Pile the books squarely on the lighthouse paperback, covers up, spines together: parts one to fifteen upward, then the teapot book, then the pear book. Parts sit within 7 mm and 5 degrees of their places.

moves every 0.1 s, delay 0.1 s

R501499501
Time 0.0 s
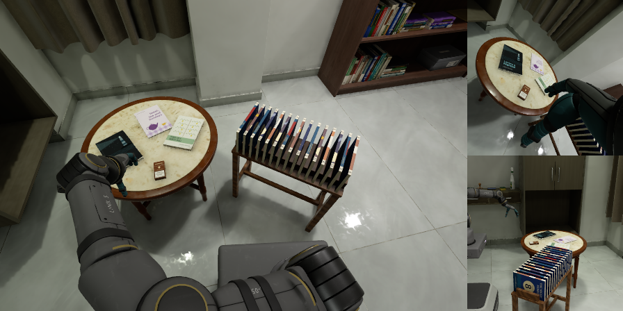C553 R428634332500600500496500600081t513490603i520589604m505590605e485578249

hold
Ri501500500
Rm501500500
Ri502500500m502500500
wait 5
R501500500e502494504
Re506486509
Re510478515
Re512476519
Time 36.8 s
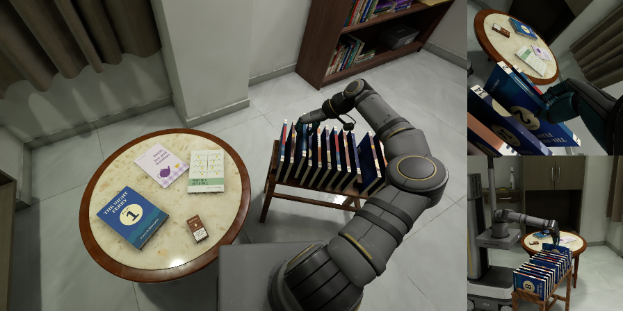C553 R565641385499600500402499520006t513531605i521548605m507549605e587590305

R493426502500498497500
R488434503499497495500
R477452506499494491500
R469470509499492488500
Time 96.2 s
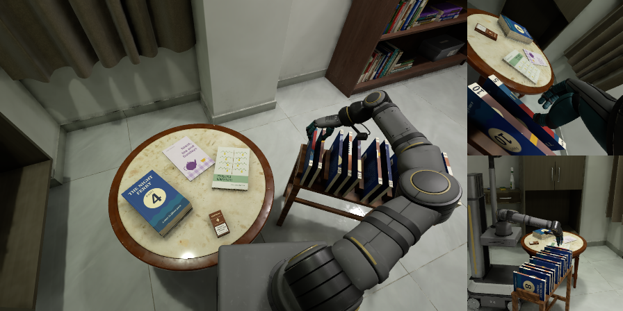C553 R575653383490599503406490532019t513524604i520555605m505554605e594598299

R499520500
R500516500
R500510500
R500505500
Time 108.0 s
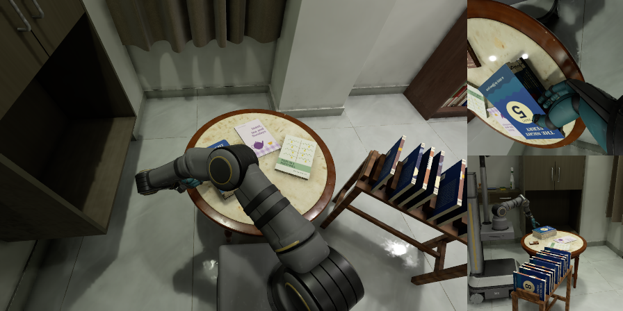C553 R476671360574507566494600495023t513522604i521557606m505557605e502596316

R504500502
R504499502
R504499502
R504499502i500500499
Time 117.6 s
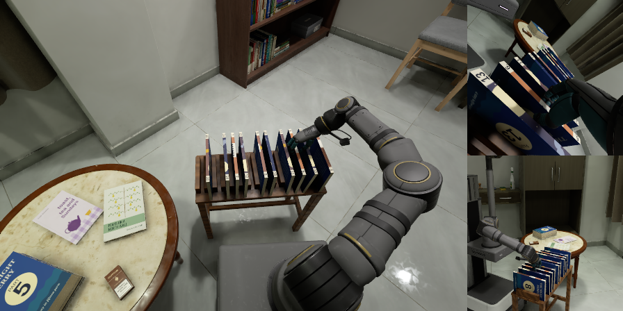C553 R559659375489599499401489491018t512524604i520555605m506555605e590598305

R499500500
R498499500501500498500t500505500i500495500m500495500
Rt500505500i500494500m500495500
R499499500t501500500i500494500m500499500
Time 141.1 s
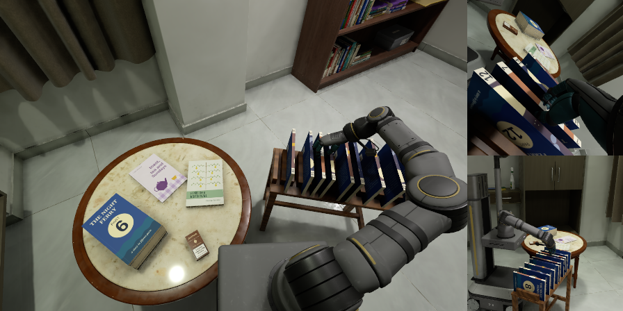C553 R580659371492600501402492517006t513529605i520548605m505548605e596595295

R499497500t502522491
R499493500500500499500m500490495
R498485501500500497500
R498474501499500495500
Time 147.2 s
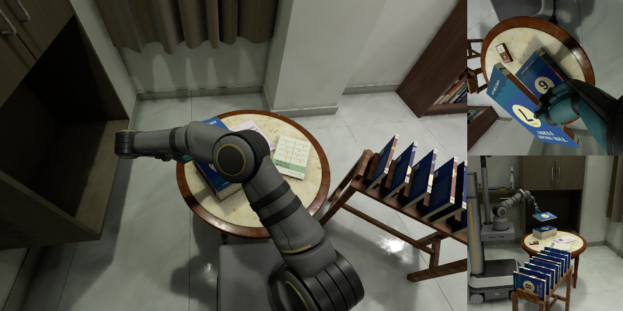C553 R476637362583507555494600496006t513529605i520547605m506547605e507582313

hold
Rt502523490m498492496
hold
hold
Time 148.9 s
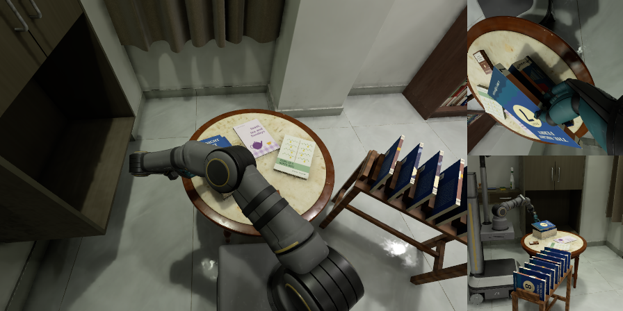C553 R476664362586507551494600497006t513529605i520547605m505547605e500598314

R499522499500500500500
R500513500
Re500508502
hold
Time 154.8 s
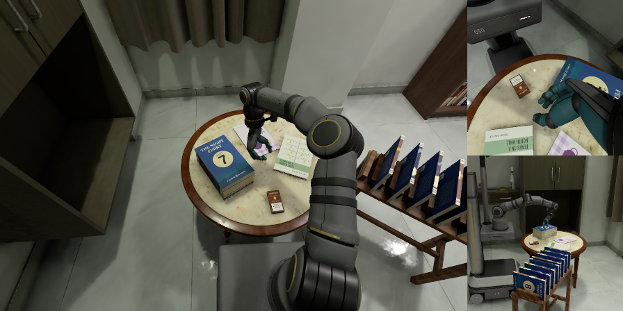C553 R534654368561578487428548451019t512524605i520555605m506555605e559585322

R544492503500513524500
R543490503503513524500
R544489503505514524500
R545487503508514523500
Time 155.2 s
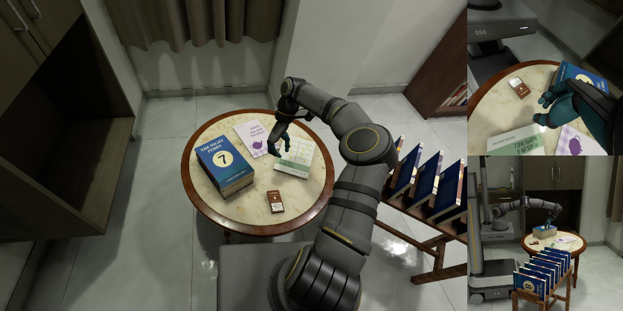C553 R548652369533592480410525463019t512524605i520555605m506555605e574587315

R546486503510514522500
R547484502512514522500
R546484502513514521500
R539486502511512517500
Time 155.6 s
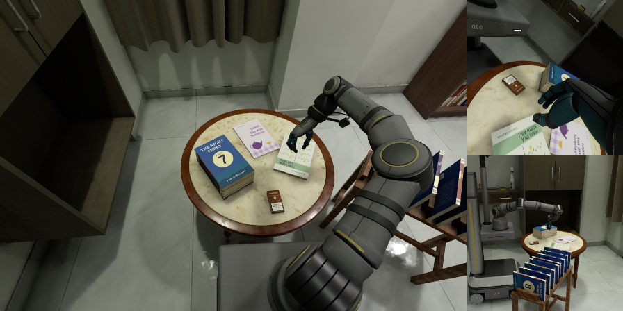C553 R562647370505599489402503481019t512524605i520555605m506555605e586588305

R529489502509509512500
R517494501505505507500
hold
hold
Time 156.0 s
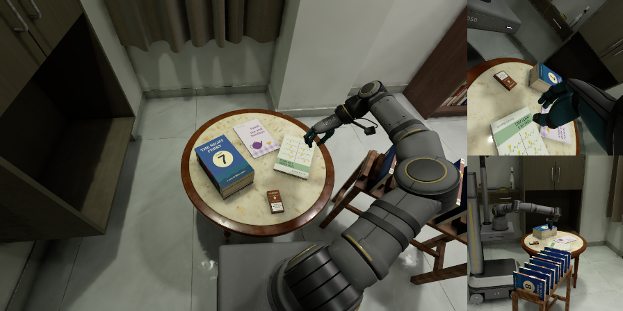C553 R571644371490599499401490491019t512524605i520555605m506555605e590590301

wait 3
R499500500
R498500500
hold
R499500500
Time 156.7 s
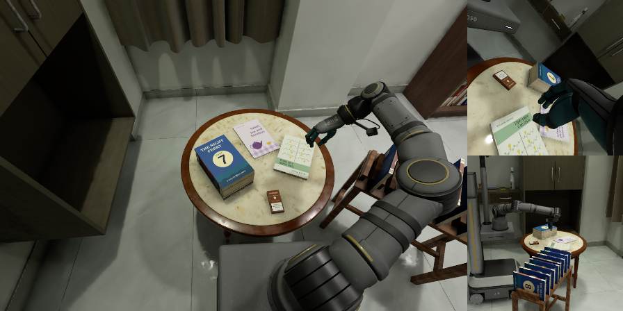C553 R571644371490599499401490491019t512524605i520555605m506555605e590590301

hold
hold
B500498498
B502491490
B504480478
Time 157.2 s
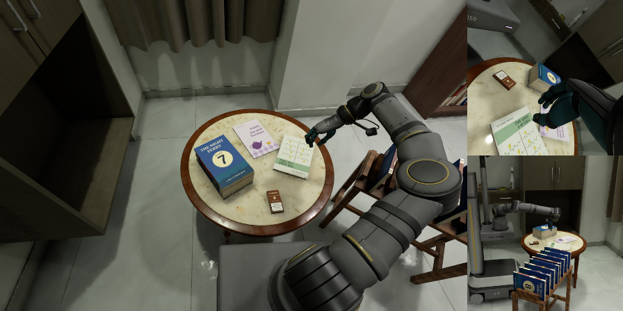C553 R572644371490599499401490491019t512524605i520555605m506555605e591590301

B505468466
B506459455
B507450445
B508443437
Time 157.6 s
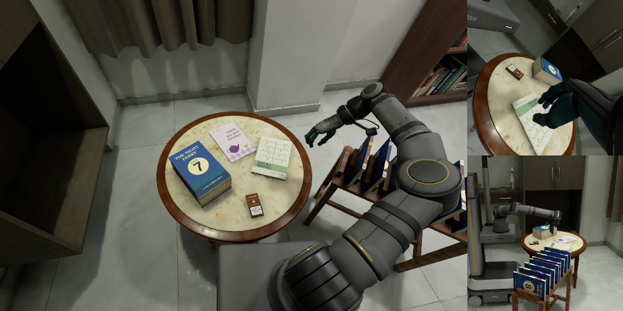C553 R572644371490599499401490491019t512524605i520555605m506555605e591590301

B508437431
B508433426
B508430423
B508429422
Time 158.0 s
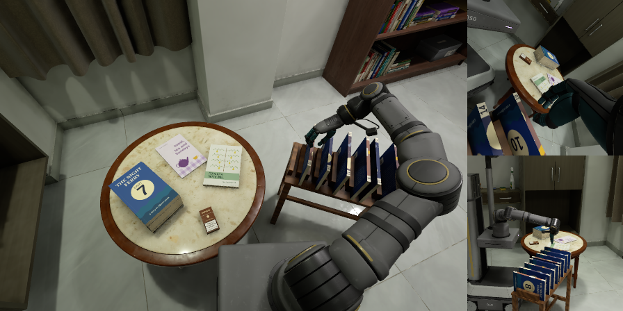C553 R571644371490599499401490491019t512524605i520555605m506555605e591590300

B508430423
B508433426
B508438431
B507444438
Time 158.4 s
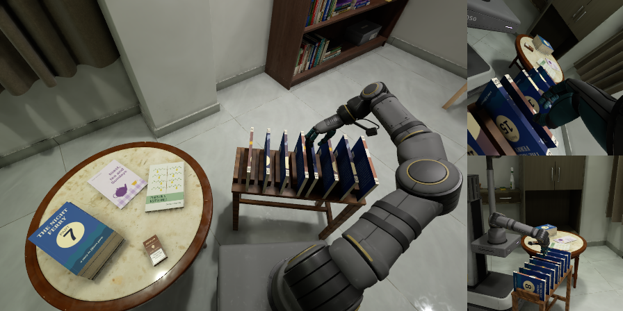C553 R571644371490599499401490491019t512524605i520555605m506555605e590590300

B507452447
B506461457
B505471468
B503481479
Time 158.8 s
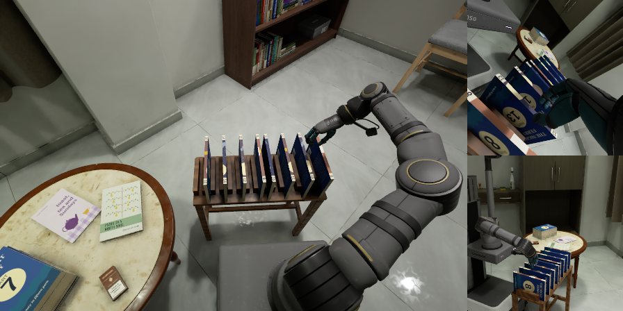C553 R571644371490599499401489491019t512524605i520555605m506555605e590590300

hold
hold
hold
hold
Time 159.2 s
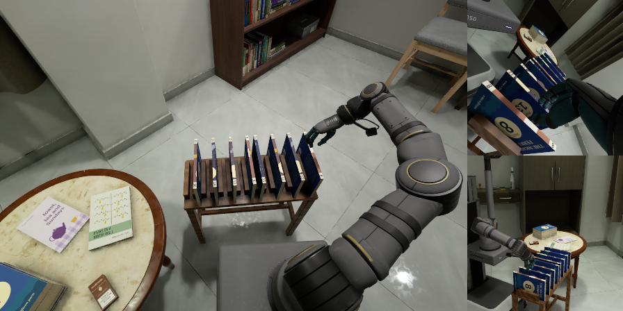C553 R571644371490599499401490491019t512524605i520555605m506555605e591590301

hold
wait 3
R500506500
R501513499
R502522499
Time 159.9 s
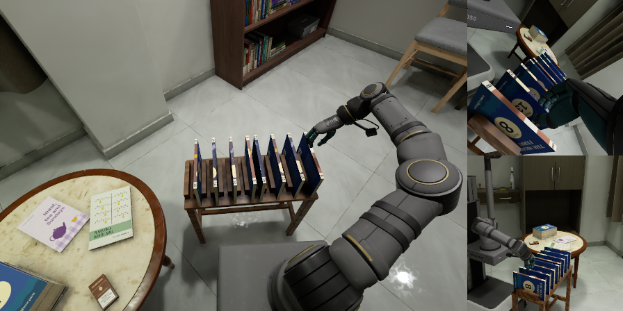C553 R571646371490599499401490491019t512524605i520555605m506555605e591591301

R502528499
R502528499
R501525499
R501520500
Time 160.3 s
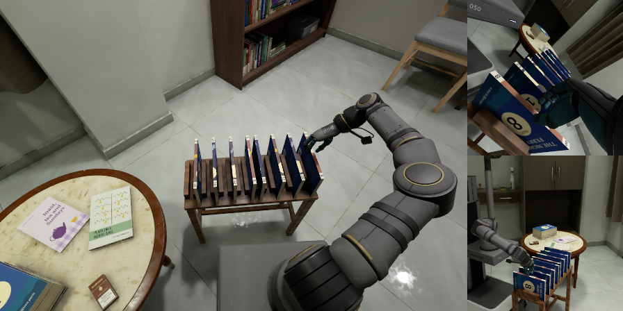C553 R572655371490599499401490491019t512524605i520555605m506555605e592595301

R500516500
R500510500
hold
hold
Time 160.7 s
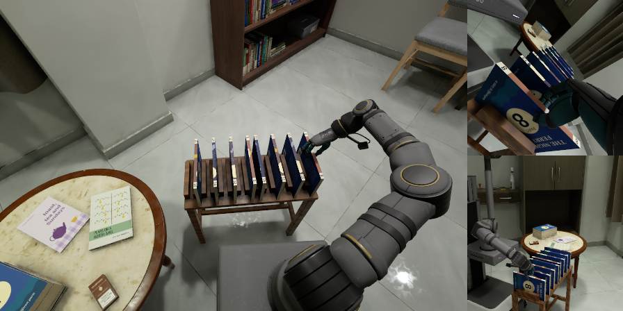C553 R572659371490599499401490491019t512524605i520555605m506555605e592596302

hold
R499500500t500504500i500497500m500497500
R498500500500500499500t500506500i500495500m500495500
Ri500495500
R498500500500500498500t500505500i500495500m500495500
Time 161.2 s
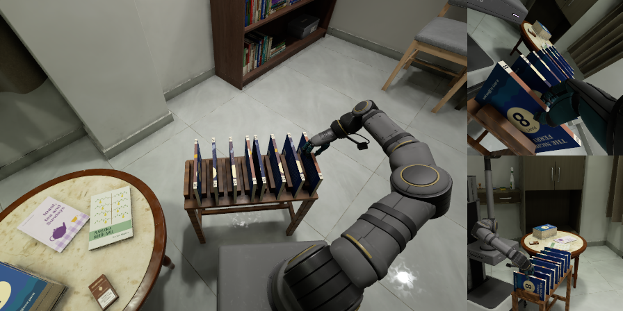C553 R572659371491600499401490491011t512528605i520551605m506551605e592596302

Rt501500500i500495500m500495500
Rt500501500i500499500m500499500
R499500500500500499500t501510496i499496498m499497498
Rt502520493i499493497m499495497
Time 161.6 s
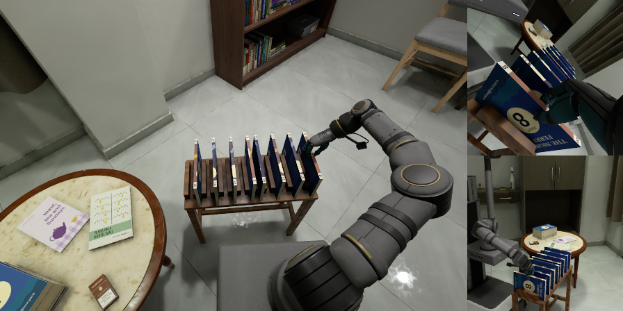C553 R571659371492600499401492491008t512528605i520549606m506549605e592595302

R499498500t503524490i498490496m499491495
R499495500500500499500t503522491
R500488500501500497500t502521491i498489495
R501478500501500495500
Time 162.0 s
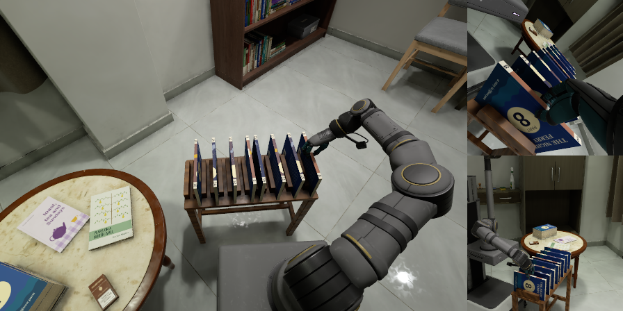C553 R571659370493600499401493491006t513531604i520549605m505549605e592595301

R502461500501500494500
R502444500500500495500
R501430500
R499424501500500498500
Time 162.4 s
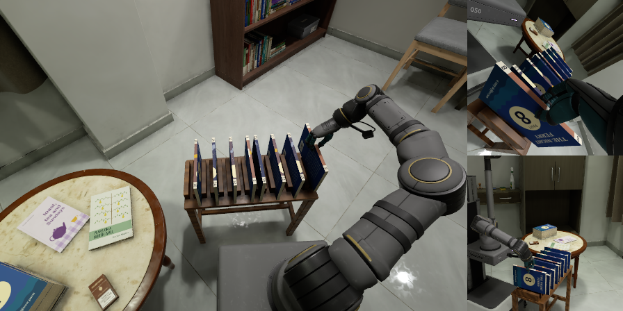C553 R572642370500600500400500491006t512530604i520548605m505549605e589585299

R489425503501498496500e484474501
R476434505502495493500
R457456509503490487500
R442480512503487482500
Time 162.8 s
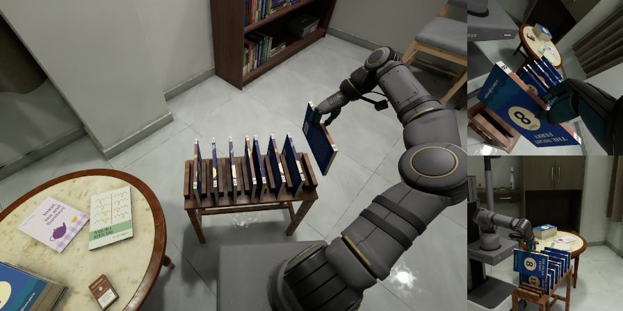C553 R568621372505600502401505488006t512530604i520548605m505549605e585578299

R435497513504485479500
R435504512505486478500
R437505510507487479500
R440506507508487478500
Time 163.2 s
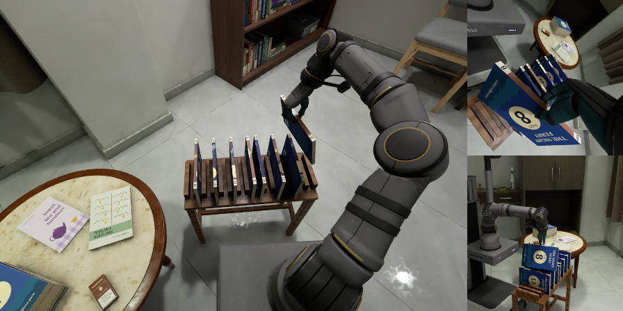C553 R545619377531595510410533471006t512530604i520548605m505549605e570570306

R442506504509488478500
R444507501509489478500
R447507499510490479500e464493508
R450506497511491479500
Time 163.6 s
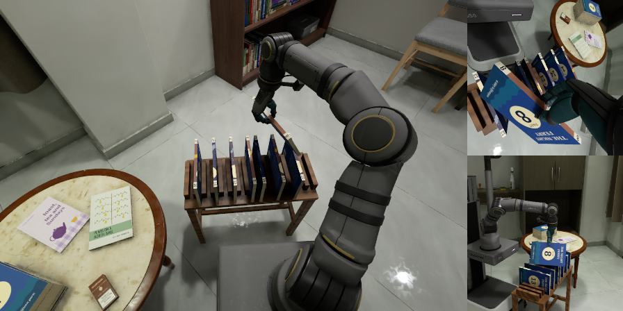C553 R528621378549584523424555465006t512530604i520548605m505549604e560567309

R453504496511492480500
R454503494512493480500
R456502492512494481500
R457503490512494481500
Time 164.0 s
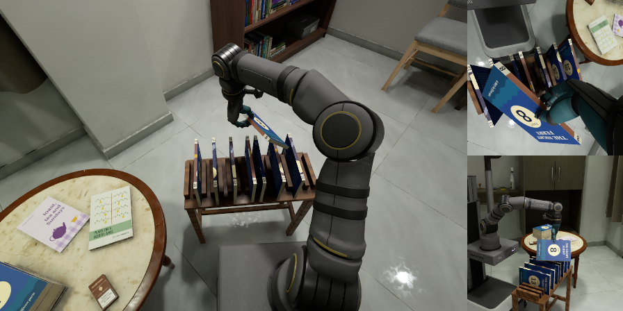C553 R511622377566563540446578468006t512530604i520548605m505548604e544565311

R459503489511495482500
R460503488511496483500
R461505486511497484500
R461508484511497484500
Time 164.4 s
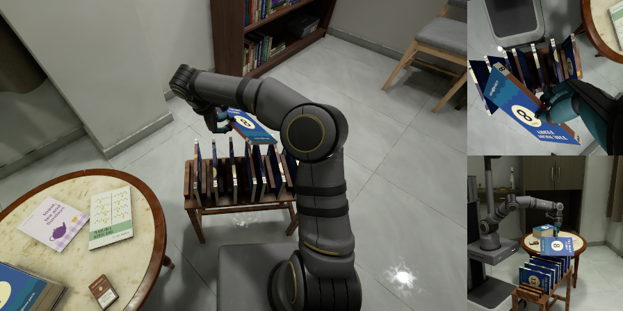C553 R499623374574545550462589475006t512530604i520548605m505548604e534565312

R462512482510498484500
R463516481510500485500e459522504
R464520480510501486500
R466523479510502486500t504522491i498491497m499492497
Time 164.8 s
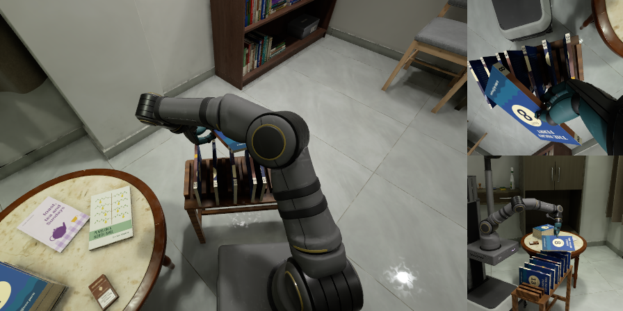C553 R486627368580524555480597486006t512530604i520548604m505548604e521570312

R471522481508501488500
R477518485507501491500
R487511491504501495500
hold
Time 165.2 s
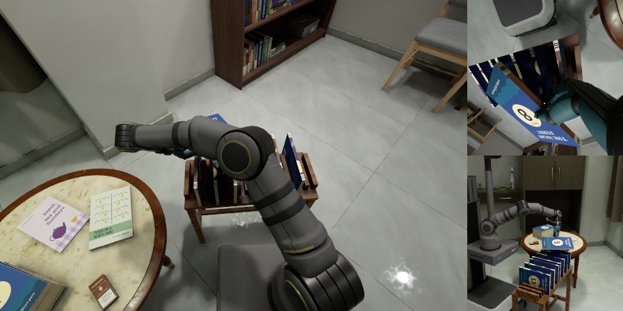C553 R476633362583508555493600495006t513530605i520548605m505548604e508579312

hold
hold
hold
hold
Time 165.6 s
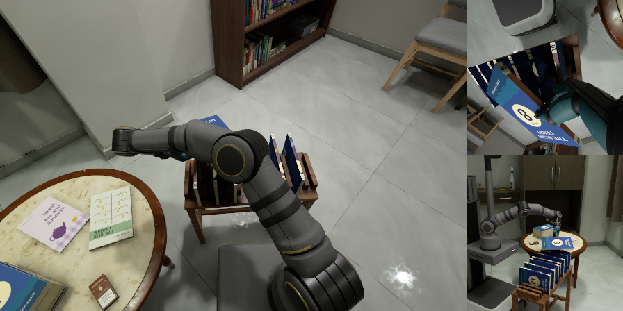C553 R476634362583507555494600496006t513530605i520548605m505548604e506581312

hold
R502498501
hold
hold
Rt502522490i497490496
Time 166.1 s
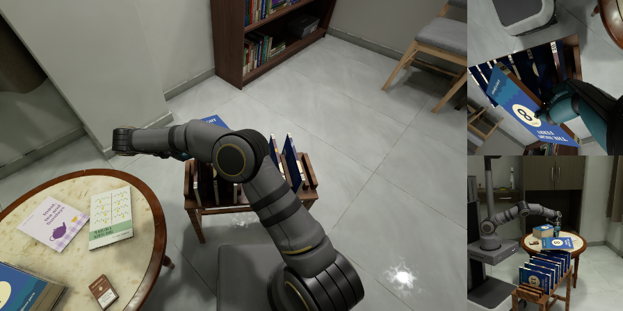C553 R476634362583507555494600496006t513530605i520548605m505548604e506581312

hold
hold
B499502502
B498509510
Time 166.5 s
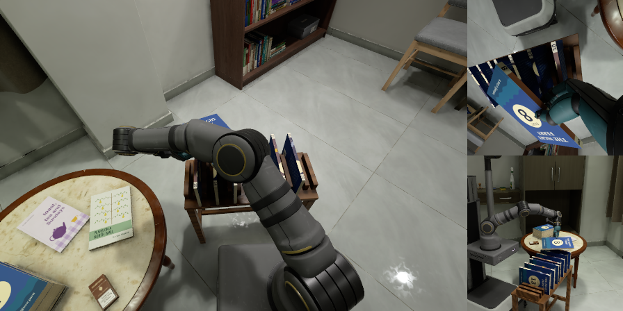C553 R476634362583507555494600496006t512530604i519548605m505548604e506581312

B496520522
B494531534
B491541544
B488549553
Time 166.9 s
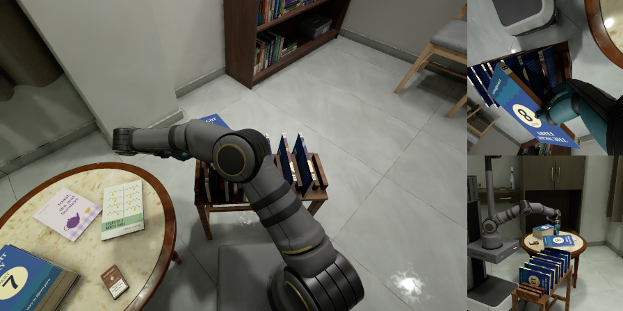C553 R476634362583507555494600496006t512530604i519548605m505548604e506581312

B486556562
B484561569
B483566573
B482568576
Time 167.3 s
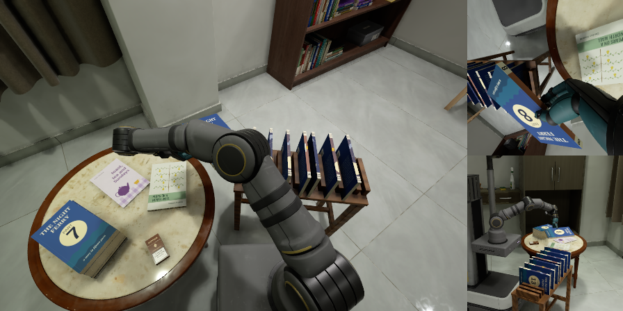C553 R476634362583507555494600496006t512530604i519548605m505548604e506581312

B482569577
B482568576
B483566573
B484561568
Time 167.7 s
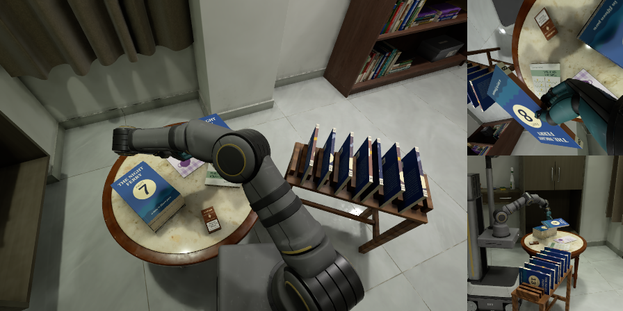C553 R476634362583507555494600496006t512530604i519548605m505548604e506581312

B486555562
B488548553
B491540544
B493530533
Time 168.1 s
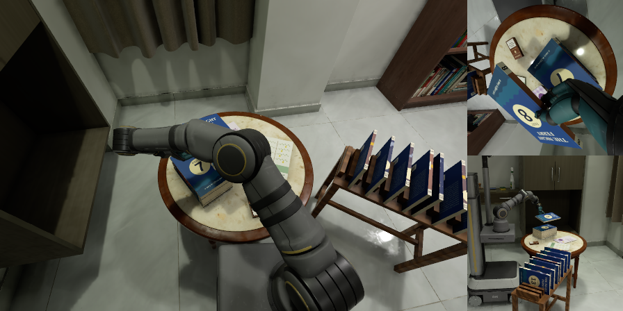C553 R476634362583507555494600496006t512530604i519548605m505548604e506581312

B496519522
Rt501522490 B498508510
hold
hold
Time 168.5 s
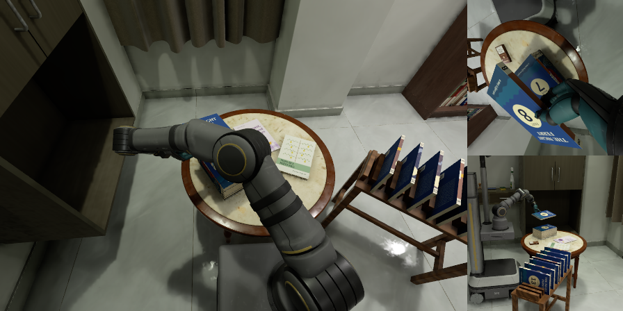C553 R476634362583507555494600496006t511530604i519548605m505548604e507581312

hold
hold
hold
hold
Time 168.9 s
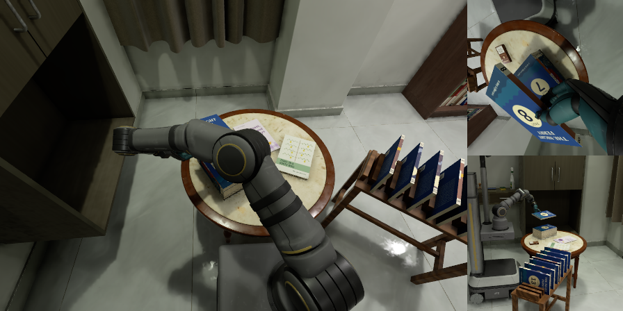C553 R476634362583507555494600496006t511530604i519548605m505548604e506581312

hold
R501508500
R501518500
R501536499501501500500
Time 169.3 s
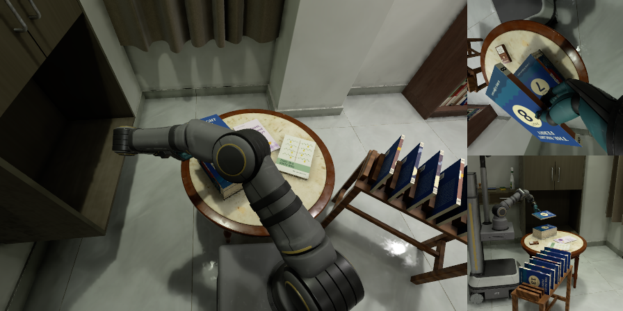C553 R476635362583507555494600496006t511530604i519548605m505548605e506582312

R502549499
R502556499501502500500
R501555499
R501547498
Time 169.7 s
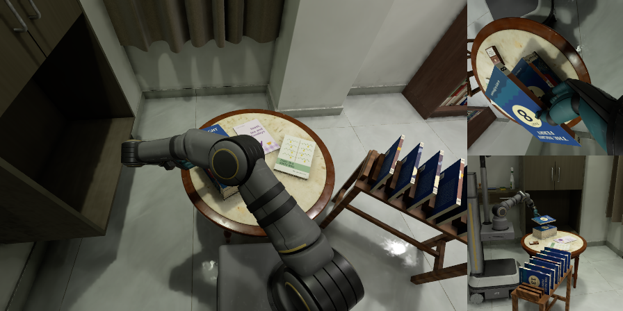C553 R476651362584507553494600497006t511530604i519548605m505548605e502590314

R500538498
R500528499e496520503
R500521500499500500500
R500513500
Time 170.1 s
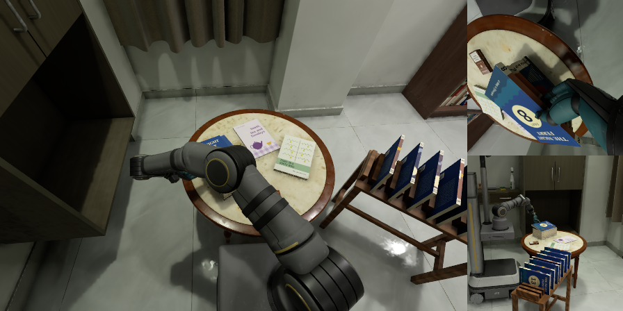C553 R476663361585507553494600497006t511530604i519548605m505549605e500596314

hold
hold
R501500500
hold
Rt502516494i499492497m500493497
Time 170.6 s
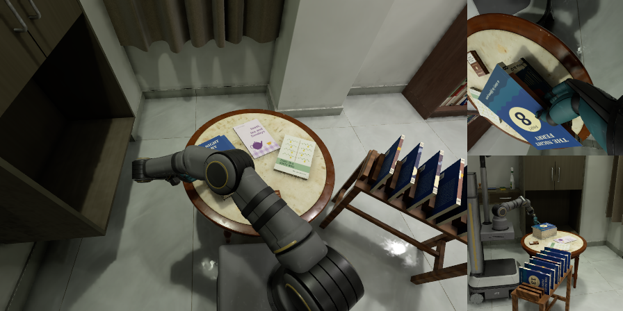C553 R476667361585507553494600497006t511530604i519549605m505549605e500599315

R500501500t500506498i500497499m500498499
Rt500499500i500501500m500501500
R500501500t500499500i500502500m500502500
Rt500499500i500502500m500502500
R500501499t500499499i500503500m500503500
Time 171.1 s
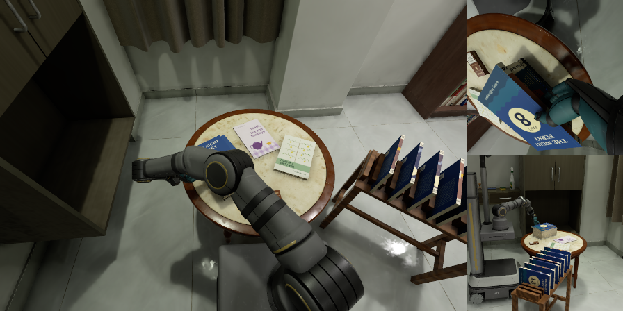C553 R476667361585507553494600497011t511527605i519550605m505550605e500599315

R498500498t500495499i500506500m500506500
R493500495500498500500t501495499
R489499492500497500500t502495500i501504500
R486498489500494500500t501498500
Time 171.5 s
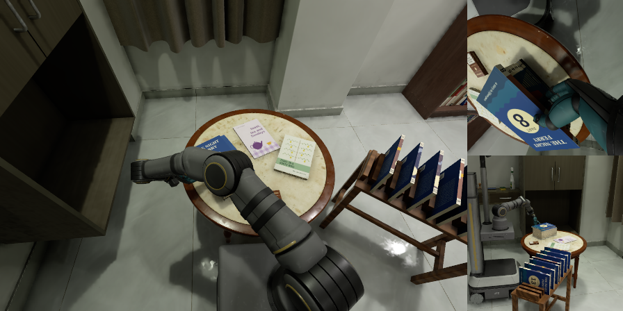C553 R474667360584507554494600496021t511523604i519555605m505556605e499600314

R486495489500493500500
R489489494500491500500
R493483500500490500500
R500485505500492500500
